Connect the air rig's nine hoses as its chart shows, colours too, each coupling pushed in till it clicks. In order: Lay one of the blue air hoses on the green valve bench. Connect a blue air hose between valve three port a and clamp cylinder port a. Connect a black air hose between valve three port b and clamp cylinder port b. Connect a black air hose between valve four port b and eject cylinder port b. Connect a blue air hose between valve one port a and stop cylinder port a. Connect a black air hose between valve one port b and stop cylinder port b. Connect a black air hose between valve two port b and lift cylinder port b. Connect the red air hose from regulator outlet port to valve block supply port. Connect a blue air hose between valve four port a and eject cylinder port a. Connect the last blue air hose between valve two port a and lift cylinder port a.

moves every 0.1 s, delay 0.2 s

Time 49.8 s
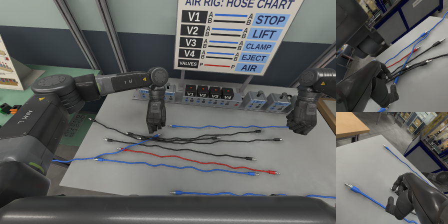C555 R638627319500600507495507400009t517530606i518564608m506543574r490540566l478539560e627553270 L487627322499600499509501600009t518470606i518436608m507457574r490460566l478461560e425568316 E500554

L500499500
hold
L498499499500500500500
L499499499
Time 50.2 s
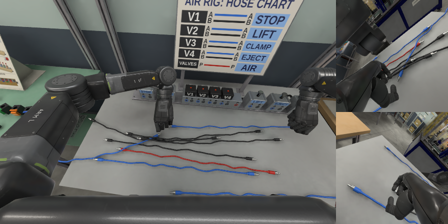C555 R639627319500600507495507400009t517530606i518564608m506543574r490540566l478539560e627553270 L490627323500600500510500600009t518470606i518436608m507457574r490460566l478461560e428568316 E500554

hold
hold
R499498498e500497499 L498499499
Re500497499
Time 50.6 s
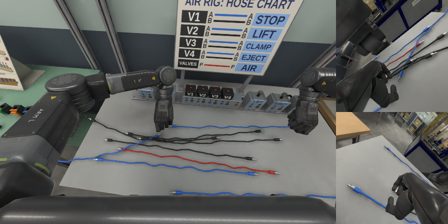C555 R639627319500600507495507400009t517530606i518564608m506543574r490540566l478539560e627553270 L490627323500600500510500600009t518470606i518436608m507457574r490460566l478461560e428568316 E500554

R499498498 L498499499
hold
hold
B501496500
B503486499
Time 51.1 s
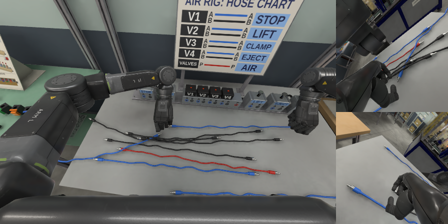C555 R639627319500600507495507400009t517530606i518564608m506543574r490540566l478539560e627552270 L490627323500600500510500600009t518470606i518436608m507457574r490460566l478461560e428568316 E500554

B506473499
B508462499
R504503500500500500500 B509458499
B508463498
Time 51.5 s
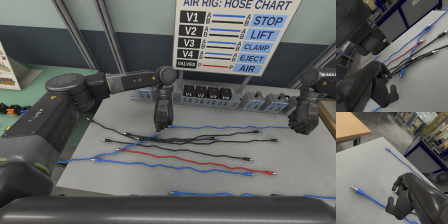C555 R640626319501600507495507400009t517530606i518564608m506543574r490540566l478539560e632553271 L491627324501600500510500600009t518470606i518436608m507457574r490460566l478461560e433568317 E500554

B505476499
hold
hold
hold
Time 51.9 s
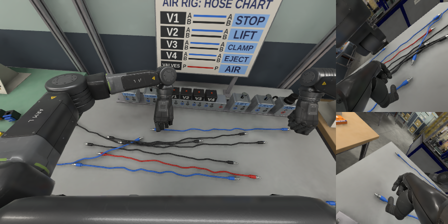C555 R637628319500600506495506400009t517530606i518564608m506543574r490540566l478539560e624552269 L488627323499600500510500600009t518470606i518436608m507457574r490460566l478461560e423568315 E500554

hold
hold
hold
R501499499
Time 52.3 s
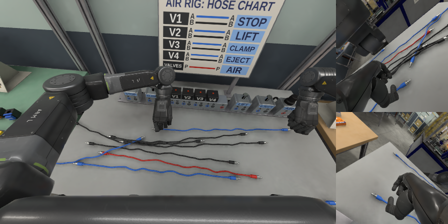C555 R639626319501600507495507400009t517530606i518564608m506543574r490540566l478539560e629553270 L490627323500600500510500600009t518470606i518436608m507457574r490460566l478461560e429568316 E500554

hold
hold
hold
hold
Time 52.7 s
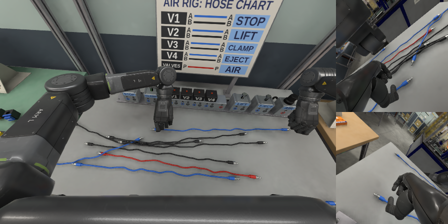C555 R639627319500600507495507400009t517530606i518564608m506543574r490540566l478539560e627552270 L490627323500600500510500600009t518470606i518436608m507457574r490460566l478461560e427568316 E500554

R496512502500501500500 L499513500500498500500
R492525505 L498526500500497500500
R491532505500501500500 L497533500500496500500
R494530504 L497529500
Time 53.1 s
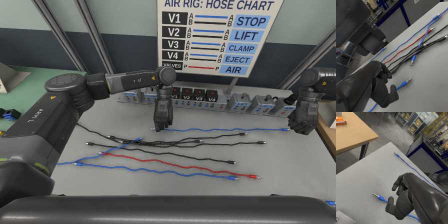C555 R638630320500600507495507400009t517530606i518564608m506543574r490540566l478539560e626554272 L490630323500600500508500600009t518470606i518436608m507457574r490460566l478461560e428570316 E500554

R497524501 L498524500501498500500
R498518500 L499518499
R499509499 L500509499
hold
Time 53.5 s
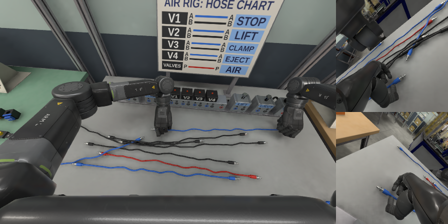C555 R636641321500600506494506400009t517530606i518564608m506543574r490540566l478539560e624558276 L489641324500600500505500600009t518470606i518436608m507457574r490460566l478461560e429575314 E500554

Ri499501501 L499500499
Ri499502502
hold
R499500500 L500499499
R501499500i499503502 L501498499i500499501
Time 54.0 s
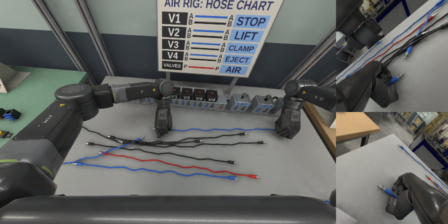C555 R636642321501600506494506400008t517530606i518563607m506543574r490540566l478539560e624559277 L489642324500600500505500600009t518471606i518436607m507457574r490460566l478461560e429575314 E500554

L502498499
R501500499i499503502 L501500500
R501501498
L499501499
Ri499502502
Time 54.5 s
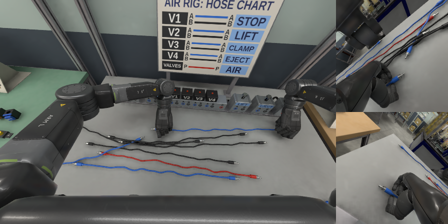C555 R637642322500600507494507400009t517530606i518564607m506543574r490540566l478539560e624559277 L490642324500600500505500600010t518471606i518435608m507457574r490460566l478461560e430575314 E500554

R500501499
hold
Rt500503500i500499502 Lt500497500i500502501
Rt500505500i500496501 Lt500495500i500504501
Li500505500
Ri500495500 Li501505500
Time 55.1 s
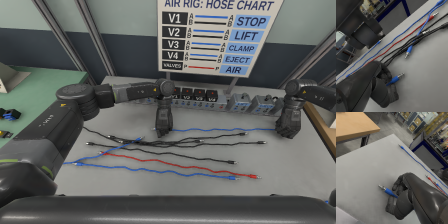C555 R637642322500600506494506400006t517532606i518563608m506543574r490540566l478539560e624559277 L490642324500600500505500600007t518468606i518437608m507457574r490460566l478461560e430576315 E500554

Ri500495500 Li501505500
Rt500501500i500496501 Lt500499500
Rt500502500i500496501 Lt500498500i500504501
Rt500502500i500496501 Lt500497500i500504501
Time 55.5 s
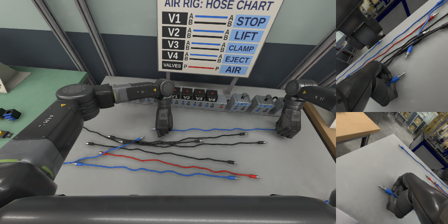C555 R637642321500600506494506400000t517535606i519557607m506543574r490540566l478539560e624559277 L490642324500600500505500600000t518465606i519443607m507457574r490460566l478461560e430576315 E500554

Rt500498500i500501501 Lt500501499i499500500
Rt501508495i501493496m500500499r500500499l501500499 Lt501491495i502508495m500500499r500500499l501500499
Rt502517489i503485490m500500497r500500497l501500497 Lt502482489i503516489m500500497r500500497l501500497
Rt504523484i505480486 Lt503476485i505521485
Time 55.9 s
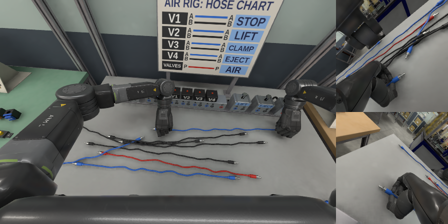C555 R637642321501600507494507400000t517535606i519556607m506543574r490540566l479539560e624559277 L490642324500600500505500600000t518465606i519445607m507457574r490460566l479461559e430576315 E500554

Rt503522486m500500497r500500497 L499498499m500500497r500500497
R499493499t503521486m500500497r500500497l501500497 L499493499m500500497r500500497l500500498
R499485499m500500497 L499485499m500500497l500500498
R499475497t503520487i504482489m500500497r500500497 L499476499t503478485i505520485m500500497r500500497l501499498
